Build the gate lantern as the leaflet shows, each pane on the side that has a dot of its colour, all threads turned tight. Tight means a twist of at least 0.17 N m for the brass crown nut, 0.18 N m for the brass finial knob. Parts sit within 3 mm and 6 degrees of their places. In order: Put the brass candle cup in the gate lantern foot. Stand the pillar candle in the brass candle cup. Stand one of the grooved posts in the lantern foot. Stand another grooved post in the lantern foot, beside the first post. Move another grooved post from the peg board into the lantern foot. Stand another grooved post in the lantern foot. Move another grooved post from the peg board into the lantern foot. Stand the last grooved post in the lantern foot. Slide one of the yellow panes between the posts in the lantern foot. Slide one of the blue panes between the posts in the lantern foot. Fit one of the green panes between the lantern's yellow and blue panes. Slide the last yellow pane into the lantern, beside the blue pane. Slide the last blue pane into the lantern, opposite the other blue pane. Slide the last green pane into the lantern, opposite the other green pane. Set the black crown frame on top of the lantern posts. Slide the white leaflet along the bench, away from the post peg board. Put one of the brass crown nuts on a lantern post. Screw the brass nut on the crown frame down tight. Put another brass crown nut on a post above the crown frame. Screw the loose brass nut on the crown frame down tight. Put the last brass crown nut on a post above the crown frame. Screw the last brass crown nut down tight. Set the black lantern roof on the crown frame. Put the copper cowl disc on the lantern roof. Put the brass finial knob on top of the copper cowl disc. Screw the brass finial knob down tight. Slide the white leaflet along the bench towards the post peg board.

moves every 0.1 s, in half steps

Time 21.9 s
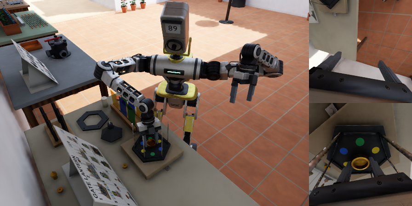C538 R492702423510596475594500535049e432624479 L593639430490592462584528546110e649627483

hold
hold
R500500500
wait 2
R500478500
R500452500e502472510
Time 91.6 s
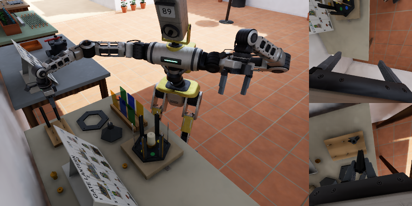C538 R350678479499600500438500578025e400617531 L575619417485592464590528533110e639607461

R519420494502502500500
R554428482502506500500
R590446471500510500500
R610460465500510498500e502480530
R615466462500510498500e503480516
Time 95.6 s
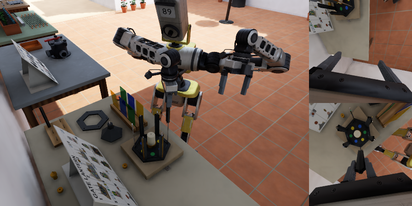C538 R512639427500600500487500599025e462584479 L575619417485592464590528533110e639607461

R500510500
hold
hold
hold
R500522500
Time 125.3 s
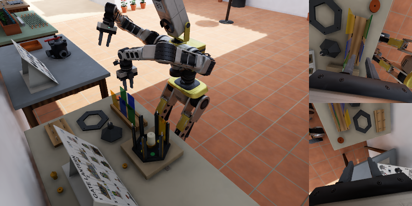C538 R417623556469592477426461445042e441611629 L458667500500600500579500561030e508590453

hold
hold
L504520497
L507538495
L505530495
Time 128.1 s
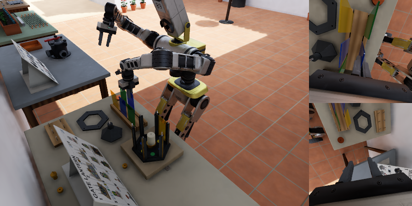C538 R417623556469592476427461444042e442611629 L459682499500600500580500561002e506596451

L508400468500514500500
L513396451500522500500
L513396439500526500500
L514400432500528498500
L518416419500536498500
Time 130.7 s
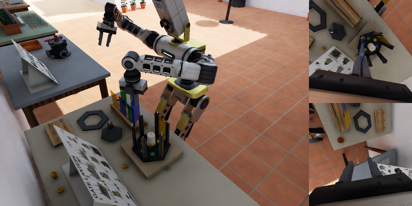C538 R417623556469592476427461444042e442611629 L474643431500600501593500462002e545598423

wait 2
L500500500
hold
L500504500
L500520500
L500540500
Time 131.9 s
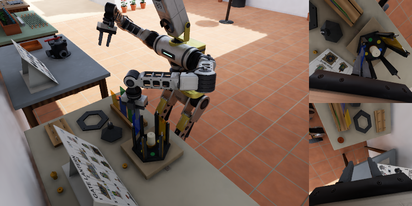C538 R417623556469592476427461444042e442611629 L474665431500600501593500462002e545606420

L500572502e495528495
L500554500
L500538500
L500518500
hold
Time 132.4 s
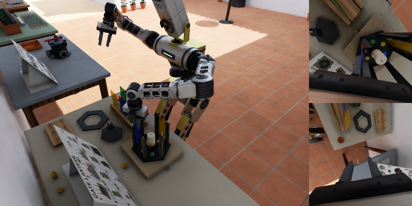C538 R417623556469592476427461444042e442612629 L474678431500600501593500462002e544611419

L500502500
hold
L500502500500502500518
hold
hold
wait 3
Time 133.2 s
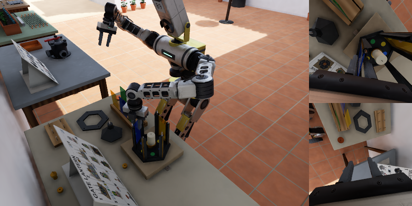C538 R417623556469592476427461444042e442612629 L474679431500600501592500461020e544611419

L500476500500500500510
L500452500
L500430500
L497424507500496500500
L487440539500486500500
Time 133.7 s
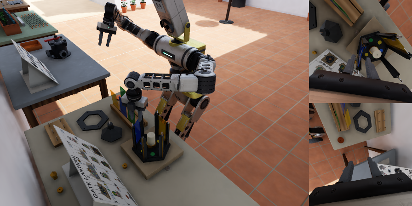C538 R417623556469592476427461444042e442612629 L474665432500600501593501462030e545607420

L473464576500474498500e461468519
L466488600500466498500e444472527
L462504611500462500500e435478532
L463516617500460500500
L460518615500460500500
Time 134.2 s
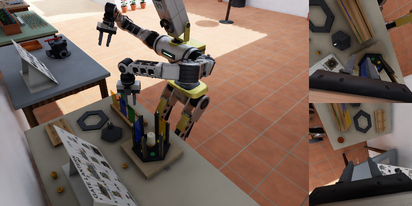C538 R417623556469592476427461444042e442611629 L464663461500600500600500496030e530600428

L460520615500460500500
L460518615502460502500
L463518617502458502500e427492566
L462518615500458500500e429492576
L460518613500460500500e432498582
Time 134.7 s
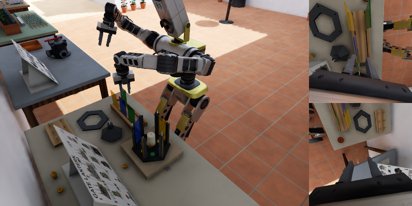C538 R417623556469592476427461444042e442611629 L455667489501600500595499530030e510598445

L462518613500462502500
L464518604500464502500
L469516593500468500500
L477512571500474500500
L483508550500482502500
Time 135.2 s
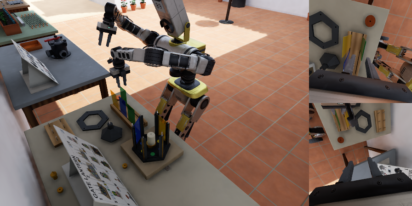C538 R417623556469592476427461444042e442611629 L445672516501600500581500559030e496601466

L491504526
hold
hold
hold
L500500500500498500500
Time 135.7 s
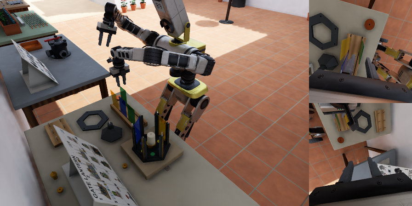C538 R417623556469592476427461444042e442611629 L445672519500600500579500561030e495601469

L500502500
L500520498500500500500
L500542498
L500556500
L500560500
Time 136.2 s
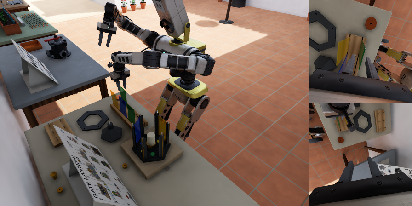C538 R417623556469592476427461444042e442611629 L445681518500600500579500561030e494605469

L500552500
L500538500
L498520498
hold
L500500500
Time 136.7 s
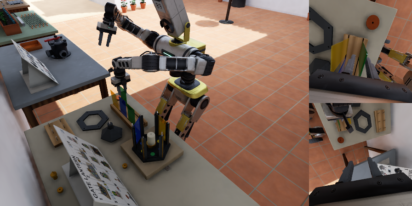C538 R417623556469592476427461444042e442611629 L444688518500600500579500561030e492610470

hold
L500500500500500500470
hold
hold
hold
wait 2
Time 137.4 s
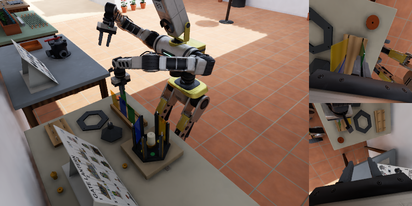C538 R417623556469592476427461444042e442611629 L445688518500600500579500561002e492610470

L500478500
L502454498
L504432491500496500500
L512422477500492500500
L528422452500482500500
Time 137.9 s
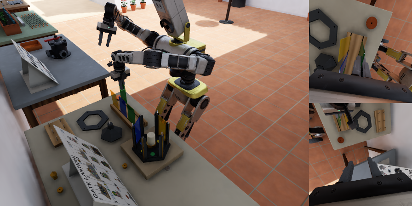C538 R417623556469592476427461444042e442611629 L446675516500600500577500563002e495602467

L543430427500470500500e553442433
L551436413502464500500e564444427
L553438411502464498500e570452430
L553440411500464498500e575458435
L552440409500464498500
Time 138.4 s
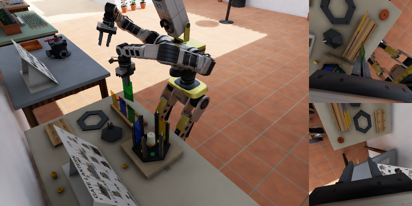C538 R417623556469592476427461444042e442612629 L457659497499600501558500582002e513589448

L554440409500464498500
L554442409500464498500
L554448407500464498500
L555452404500462498500e588486461
L555452404498462498500e590488469
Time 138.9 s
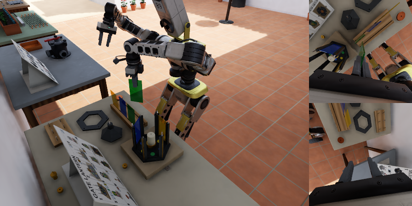C538 R417623556469592476427461444042e442611629 L472644472500600501527499596002e537583434

L555452404498462498500e587494474
L555452404500462498500
L552454409500462500500
L541480427500470500500
L529510448500480498500
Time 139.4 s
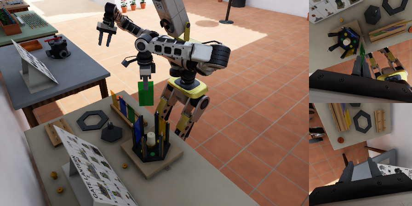C538 R417623556469592476427461444042e442611629 L487632446499600501491499600002e557584428

L513532473500490498500
L504540491
L500528498
hold
hold
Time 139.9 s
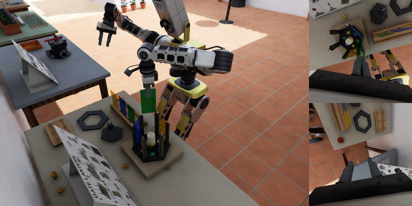C538 R417623556469592476427461444042e442611629 L489639442500600501487499599002e559587426

hold
L500508500498500500500
L498516500
L498518500e498498500
L500516500
L500512500
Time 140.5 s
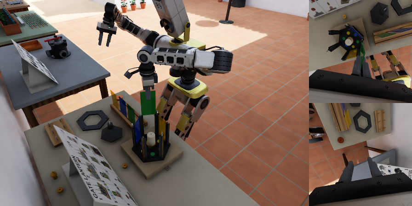C538 R417623556469592476427461444042e442611629 L489642443500600500487500599002e559587426

L500510500
L500506500
hold
hold
L500520500
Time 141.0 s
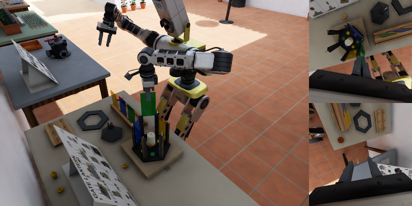C538 R417623556469592476427461444042e442611629 L489644443500600500487500599002e559588426

L500542500
L500562500
L500574500
L500582500
L500584500e488524490
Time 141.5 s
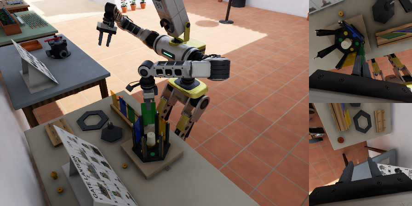C538 R417623556469592476427461444042e442611629 L489658443500600500487500599002e557594423

L500580500e486522492
L500570500
L502554500
L500538500
L500520500
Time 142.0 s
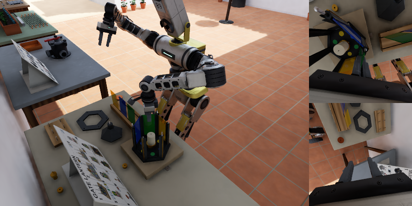C538 R417623556469592476427461444042e442611629 L489678442500600500487500599002e554600421

hold
hold
L500502500500500500518
hold
hold
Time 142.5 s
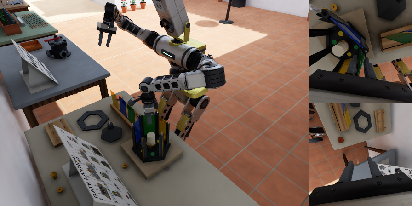C538 R417623556469592476427461444042e442611629 L489679443500600500487500599020e553600421

hold
hold
hold
L500474500500500500510
L500448500
L498426502
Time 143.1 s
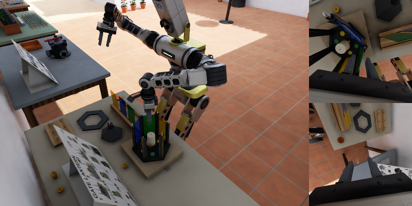C538 R417623556469592476427461444042e442611629 L489671443500600500487500599030e555598421

L494420509500504500500e506466513
L467442539499518504500e471466520
L436476573499534506500e431476523
L420502592501542508500e407488527
L415514599502544510500
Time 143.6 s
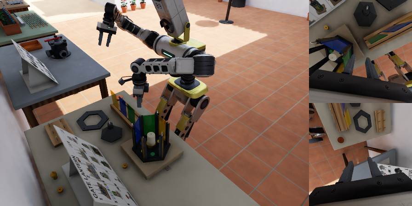C538 R417623556469592476427461444042e442611629 L477662456496600500508500600030e544592426

L413520602502546510500
L413522602504546509500
L413522602504546509500
L413520604504546509500e409524556
L413520604506544509500e414526563
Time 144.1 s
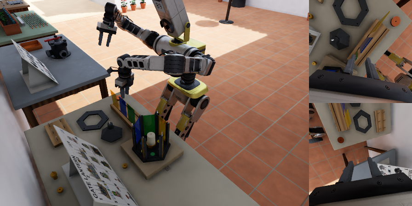C538 R417623556469592476427461444042e442611629 L452667486489599507552500585030e517596439

L415520601508544509500
L422520594508542509500
L430516584506538509500
L443512567505530507500
L460510548503520506500
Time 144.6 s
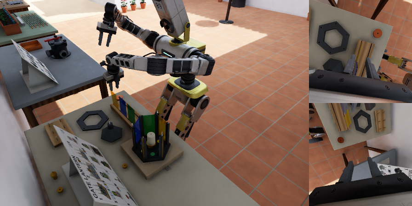C538 R417623556469592476427461444042e442611629 L435671507487598516576500565030e499606456

L478506524503510504500
hold
hold
L500500498500500500500
hold
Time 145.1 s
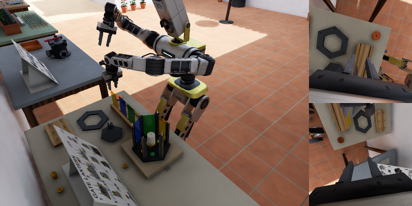C538 R417623556469592476427461444042e442611629 L432672510487598517579500561030e497608459

hold
L500522500
L498544502
L496558503500502500500
L496558503
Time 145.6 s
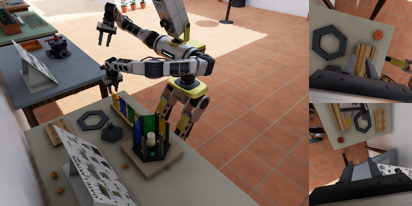C538 R417623556469592476427461444042e442611629 L432680511487598518579500561030e496612459

L498552502
L500538502
L500520502
hold
hold
L500500500
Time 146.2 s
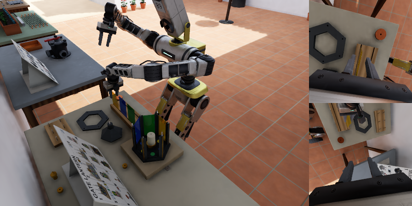C538 R417623556469592476427461444042e442611629 L432688511487598518580500560030e495617460

L500500500498500500470
hold
L500500500
hold
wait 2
L500478500
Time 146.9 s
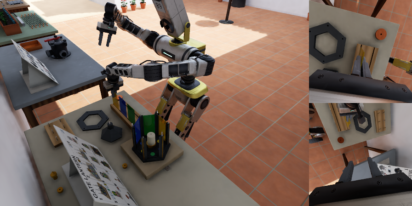C538 R417623556469592476427461444042e442611629 L431688511487598517580500560002e495616460

L500452500
L500424500
L500406500
L498390500
L502382498
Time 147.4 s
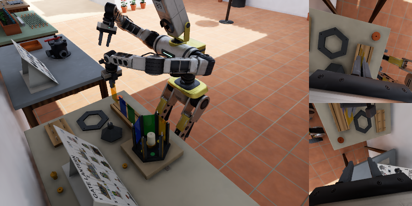C538 R417623556469592476427461444042e442611629 L431670511487598517580501560002e497606460

L510386478e525442491
L522400453e535448471
L534430422e549466444
L544458400e559482426
L551472389e567490420
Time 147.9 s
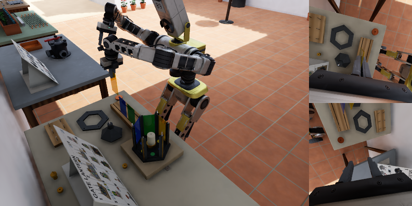C538 R417623556469592476427461444042e442612629 L437645499486598517580501561002e508595449

L551474389e570496426
L551476389e570500436
L551476389e571502442
L550476387e570502450
L550474387
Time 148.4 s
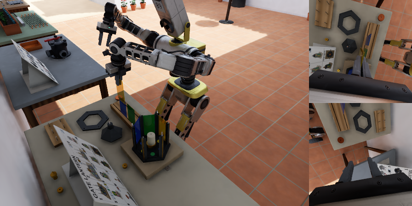C538 R417623556469592476427461444042e442611629 L452638465486598517580501560002e527595432

L551476389
L551474389
L551476389500498498500
L551478389
L551478389
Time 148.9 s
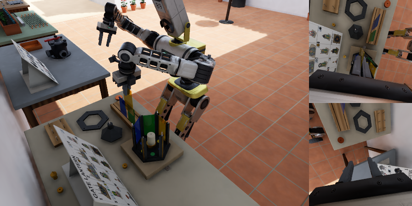C538 R417623556469592476427461444042e442611629 L465632438487598517579500561002e543598424

L549480393500500500500e537500489
L539502413
L527528438
L514546467
L504546489
